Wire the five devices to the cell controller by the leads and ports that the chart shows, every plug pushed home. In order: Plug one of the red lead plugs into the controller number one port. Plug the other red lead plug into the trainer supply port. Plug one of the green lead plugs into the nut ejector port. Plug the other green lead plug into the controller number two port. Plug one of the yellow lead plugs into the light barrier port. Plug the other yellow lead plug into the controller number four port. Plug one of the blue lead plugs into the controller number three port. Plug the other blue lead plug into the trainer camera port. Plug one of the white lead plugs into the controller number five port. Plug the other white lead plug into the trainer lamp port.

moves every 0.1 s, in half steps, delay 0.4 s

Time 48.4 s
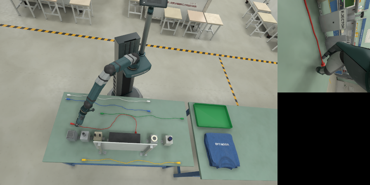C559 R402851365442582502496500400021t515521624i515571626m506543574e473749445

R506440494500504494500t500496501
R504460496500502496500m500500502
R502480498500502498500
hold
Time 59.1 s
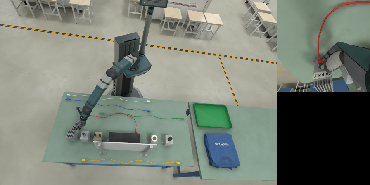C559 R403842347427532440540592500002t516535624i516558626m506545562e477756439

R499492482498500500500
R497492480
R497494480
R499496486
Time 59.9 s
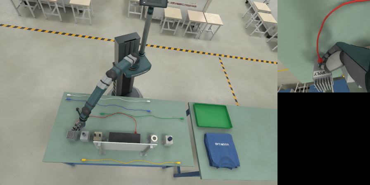C559 R402841345427533440541591501001t517535624i517558626m506545562e477759439

R498498490t501517494i503481493
R500498494t500501500i500499500
R500500498t500498500i499502500
R500500500t499496500i498504500
R502500502500500500500t499490500i499510499m500500502
R506498504t498489500i499511499m500497504
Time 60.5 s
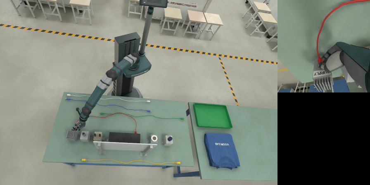C559 R403841345427533440541591500002t517535624i518559626m506545562e477759439

R517486515t499494500i499507499m500499505
R529474523t499499500i499502500m500500506
R533470528500498500500m500500506
R531476525m500500506
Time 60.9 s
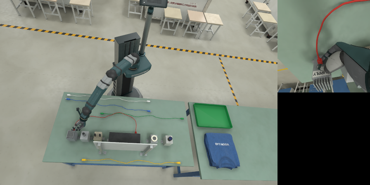C559 R403841345427532440541591500013t517528624i516566626m506545563e477758439

R519484517i500499500m500500502
R510492506m500500502
Rm500500502
R500500500
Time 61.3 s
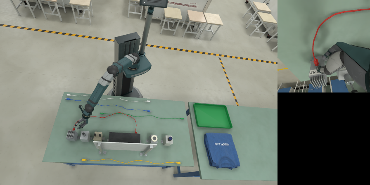C559 R410836351428532439540591500018t515524624i515570625m507543571e480744442

hold
hold
R516490511494512492500
R535480522487526483500
R549472530481534477500
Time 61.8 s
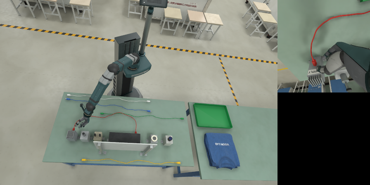C559 R411835352428532439541591500017t515524624i515570625m507543574e481742442

R555470533479540473500
R559472533477542471500
R558476535477542471500
R556482537477542469500
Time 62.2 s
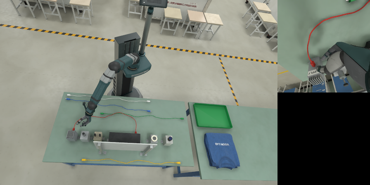C559 R416832356423535446547587489017t515524624i515570625m507543574e482738443

R556486535479542469500
R557490533479542469500
R554492535478544467500
R554496535478542467500
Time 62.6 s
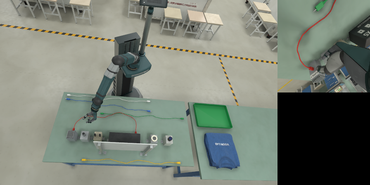C559 R429826365417546468556569454017t515524624i515570625m507543574e490722450

R554500535480542467500
R552504536480542467500
R552508536480542467500
R552512537480540467500
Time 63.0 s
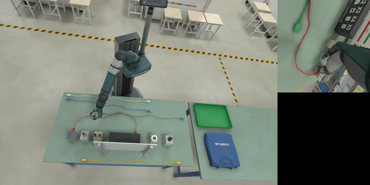C559 R440825373422560483552548429017t515524624i515570625m507543574e495716454

R550518536480540467500
R548522534479538469500
R545522532481536471500
R537520526485528475500
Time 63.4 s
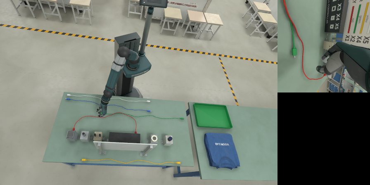C559 R452827382435576495535524409017t515524624i515570625m507543574e499710458

R527516519491520482500
R515510513495512488500
R508504504496506494500
hold
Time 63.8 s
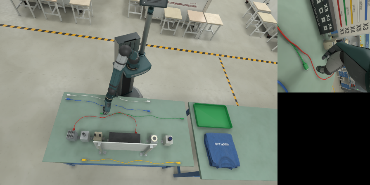C559 R463832389454589499511504401017t515524624i515570625m507543574e501708460

R500500500
hold
hold
R488518501500502500500
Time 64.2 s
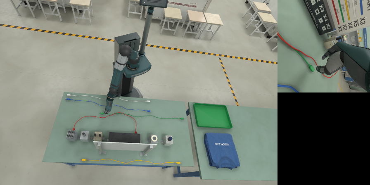C559 R466834391460592499503500400017t515524624i515570625m507543574e502708460

R478538501500504500500
R472548501500506500500
R472548501500506500500
R476546501
R480546501500502500500
R488540501500502500500
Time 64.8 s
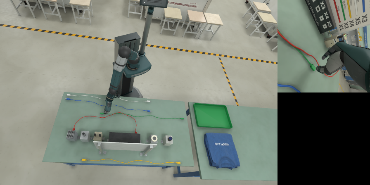C559 R464838392460592499501500400017t515524624i515570625m507543574e500710458

R494528500
R498514500
hold
R500502502500500500500
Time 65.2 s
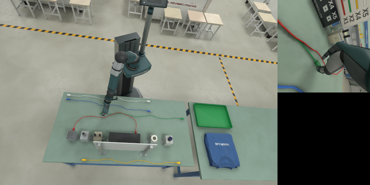C559 R458850392460592501498501400017t515524624i515570625m507543574e493720451

hold
Rt500504500i500495500
hold
Rt500504500i500495500
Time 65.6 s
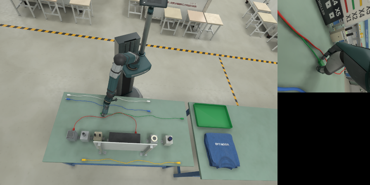C559 R458852392460592501497500400017t515525624i515570625m507543574e493721450

R500502500t500504500i500494500
Ri501494500
Rt500504500i501493500
Rt500503500i501493499
Rt500504500i501492499
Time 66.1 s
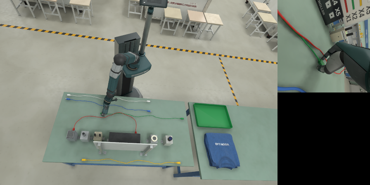C559 R458852392460592501497500400012t515528624i515566626m507543574e492721450

Rt500504500
Rt501511496i502487495m500500499
Rt503524490i505475488m500500497
Rt504534483i507466481
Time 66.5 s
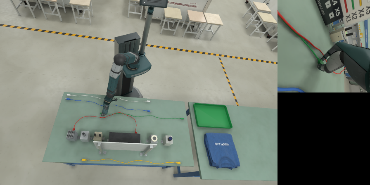C559 R458852391460592501497500400005t515532624i515560626m507543574e493721450

Rt504533484m500500497
Rm500500497
R500496500m500500497
R500472496m500500497
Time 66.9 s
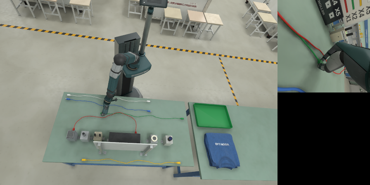C559 R458852391460592501497500400002t515534624i516557625m507544572e492721450

R501446488t504530486i506470484m500500497
R499436472500498500500t502523491i504476489m500500497
R498438458500496500500t502515495i503483494m500500497
R498448450500496500500t501514495i502484494m500500497
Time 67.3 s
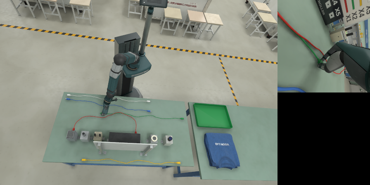C559 R458852392460592501497500400001t515534624i516557625m507544569e493721450

R500460452500496500500t502514495m500500497
R499476470m500501498
R500492490500498500500
hold
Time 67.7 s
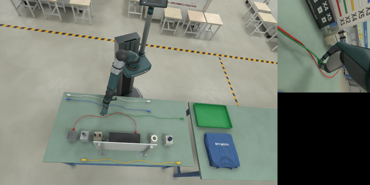C559 R457838384460592500500500400002t515534624i517558626m507544565e497714455

hold
hold
hold
hold
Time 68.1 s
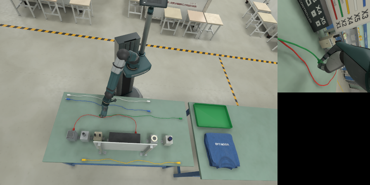C559 R457834379460592500501500400003t515534624i516558626m507545563e498713455

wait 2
R496498498508488508500
R490494498515476515500
R488492497521468521500
R484492497525462523500
R484492497527458523500
R484492497527456523500
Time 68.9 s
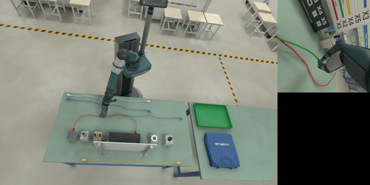C559 R457833379456590501508504400003t515534624i516558626m507545563e498713455

R484490497525456523500t502517495i503482493
R482490499525456523500t502515496i503484494
R480492499525454521500t502515495
R482492501525454521500
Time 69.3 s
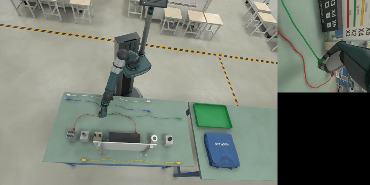C559 R453832378443582502530523407003t515534624i516558626m507545563e498714455

R482490501525454519500
R480490501525454517500
R478492501523452517500
R476494497523452517500
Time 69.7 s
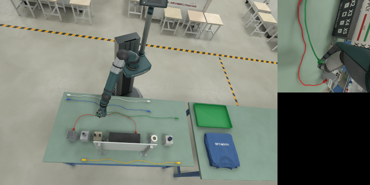C559 R448829378429570493555549432003t516534624i516558626m507545563e497714454

R467512482521454515500
R456534466519456513500
R456550452516468509500t502517494i503482493
R464554446510480504500t502520493i503478491
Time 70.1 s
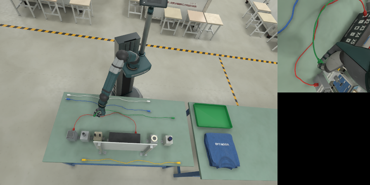C559 R444827377425562478565567466003t516534624i516558626m507545563e496716453

R478544453t503523491i504475489
R492528466t503527489i501472486
R501514480t506530486i499470483
R503508488t508529487i504471485
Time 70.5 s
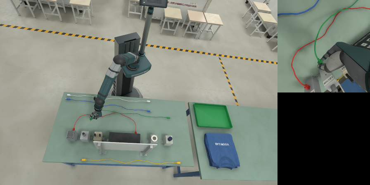C559 R436835368428560465566575494003t516534624i517558626m507545563e489729445

Rt507522491i503478490m500501499
R500500498500500500500t506515495i502485494
hold
R500500500t502515495
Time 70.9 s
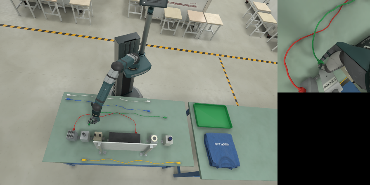C559 R434840362429560464566575496002t513534624i517557626m507545563e488735441

Rt500515495m500499500
hold
R498500496500498500500
R491498478506492500500
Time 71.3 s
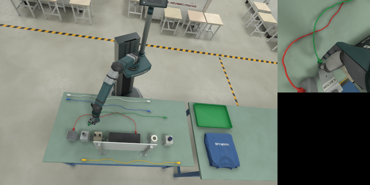C559 R434841361429560464566575496003t518534624i516558626m507546562e488736441

R486498461512486499500
R484500459514484499500
R486500467512488499500t500517494i502483493m500500501
R491498480506492498500t500516495i502484494
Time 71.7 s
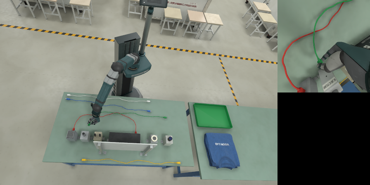C559 R433841360429560463566575497003t518533624i517558626m507545562e488738440

R496498490502496500500t500515495
hold
hold
hold
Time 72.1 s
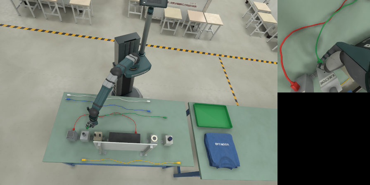C559 R431841352434565462566574511003t517534624i516558626m507545562e486749436

hold
R500500498
R498500496500498500500
R498500492
R500500490
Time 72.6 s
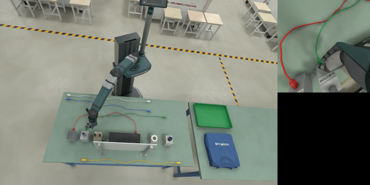C559 R430841351434565462566574512003t517533624i516558626m507545563e486750436

R500500490
R500500492
R500498492
Rt499515495
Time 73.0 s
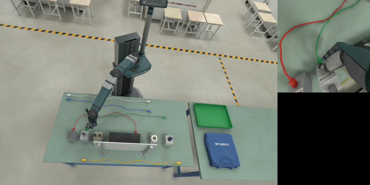C559 R430841350435565461566574513003t517533624i516558626m507545563e486751435

Rt499519493i504481492
Rt499522491i504477490
R498500498t500526489i504474487
Rt500528488i502471485
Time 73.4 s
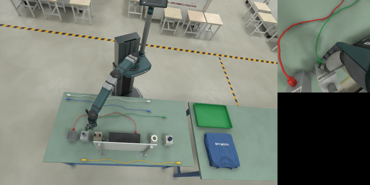C559 R430840348435565461566574513003t518533624i516558626m507545563e486753435

Rt501531485i504468482
Rt501532484i506467481
R500500496
R500500492
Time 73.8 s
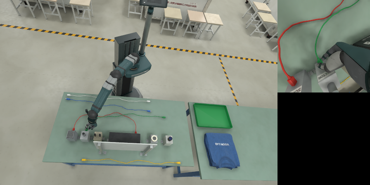C559 R430840348435565461566574513002t518534624i517558626m507545563e486754434

R501498488
R499498484
R499498484
R499496482
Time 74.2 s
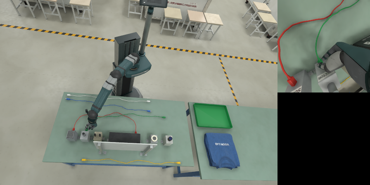C559 R430840348435565461566574513001t518535623i516558626m507545563e486754434

R499496480
R499498478t499530486i506465481
Rt501530486
R499498486
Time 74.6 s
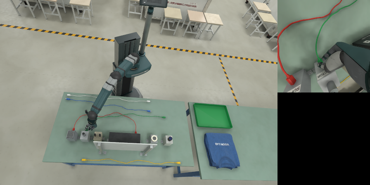C559 R430840346435566462566574513001t518536623i516558626m507545563e486757434

hold
hold
hold
R500498492t499516494i502481492
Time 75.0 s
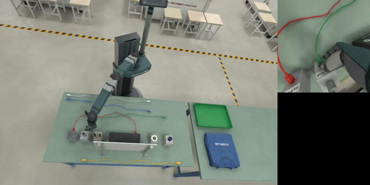C559 R430840345435566462567573513001t520536623i517559626m507545563e486760433

R500498494t499500500i500499500
R500500496500500500500t500498500i500502500
R500500498t500496500i501504500
R502500500t498490500i500510499m500500502
R504494504t496489500m500500504
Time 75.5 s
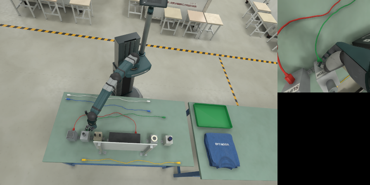C559 R430840345435566462566574513001t520536623i516559626m507545563e486759433

R516478511t496493501i499506500m500500506
R527462515500498500500t497498501i499501500m499500506
R531456518500496500500t498500501m499500506
R527462517m500500502
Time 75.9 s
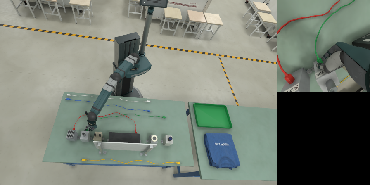C559 R430840344435566462567574513009t520531623i516564626m507545563e486759433

R518476511500498500500m500500502
R508488504m500500502
hold
hold
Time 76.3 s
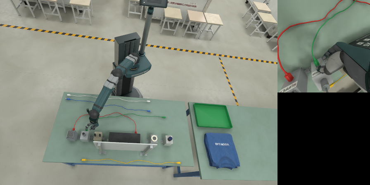C559 R435833347435565460566574514018t516524624i515570626m506545571e489747435

Rm500499501
hold
R506498502500502500500
R536492508496514496500
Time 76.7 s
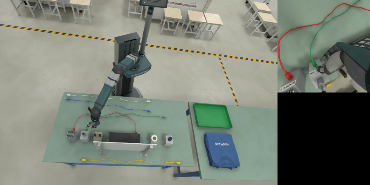C559 R437830349436565460566574514018t516524625i515570625m506544573e490742437

R569484513490528494500
R599480519484538489500
R615480523483546485500
R623484526481548483500
R627490526481548481500
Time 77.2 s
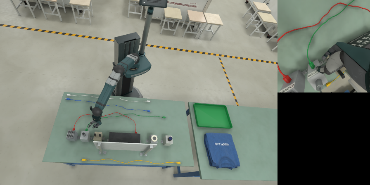C559 R442829350434566463568573508018t516524625i515570625m506543574e492739437

R629494526481546477500
R627496526483546475500
R627498526483544473500
R629498526483544471500
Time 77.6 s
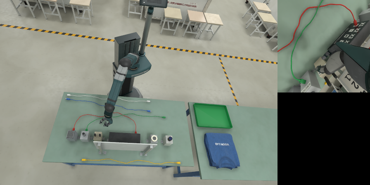C559 R467825356431569477573563473018t516524625i515570625m506543574e503724443

R627498526483544469500
R625498526486542467500
R627498526486540465500
R627496528488540463500
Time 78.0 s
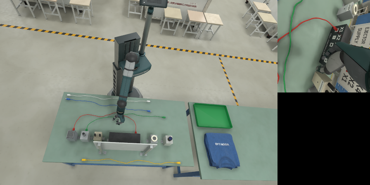C559 R498825364442581490567541438018t516524625i515570625m506543574e517712451

R625496530490538459500
R625498528490538459500
R625500528492536456500
R625500530494534456500
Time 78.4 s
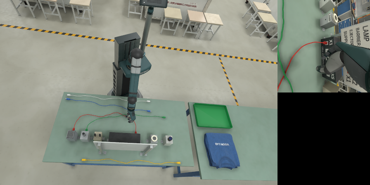C559 R525825370463593496551517416018t516524625i515570625m506543574e526707456

R625500530496534454500
R623502530498532452500
R623508530500530452500
R621518532504528450500
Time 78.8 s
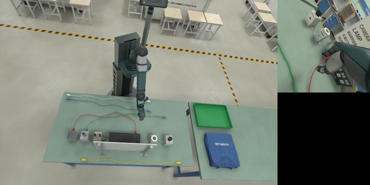C559 R549824376489599497531500405018t516524625i515570625m506543574e532705460

R613530529506526452500
R601540527506522456500
R581540522506516466500
R559532515505512476500
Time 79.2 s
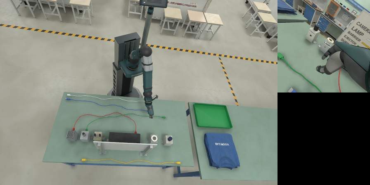C559 R576826382523597495507493400018t516524625i515570625m506543574e540705461

R536520510503508484500
R516508505500504492500
R506502502
hold
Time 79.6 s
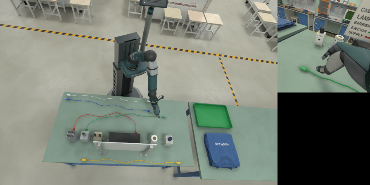C559 R596833387549587494490499400018t516524625i515570625m506543574e550711457

R502500500
hold
R502504500500500500500
R514518501500498498500
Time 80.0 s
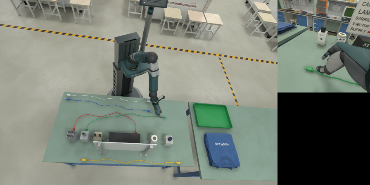C559 R600835388553584494488500401018t516524625i515570625m506543574e553714455

R530532503500498496500
R536542504500498496500
R536544504498496494500
R532546504
R528544501500498496500
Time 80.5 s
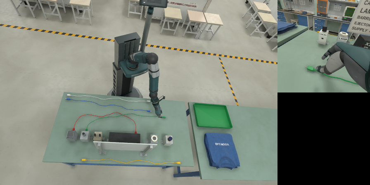C559 R603839389555583494489501401018t516524625i515570625m506543574e556717453

R520538501500498498500
R510530500
R502516500
hold
